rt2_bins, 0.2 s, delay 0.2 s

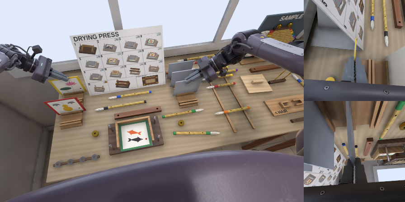R 522 -271 906, 0 79 -62, -100 0 0, 3. L 653 299 905, -3 -64 -77, -100 1 3, 2. Base. Head -12 59. Camera 123 -14 1457, 50 -10 -86, -20 -98 0

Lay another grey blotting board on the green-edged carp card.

0 122 135 141 127 121 128 254 128 128 159 128 128 128 255 128 128 128 128 128
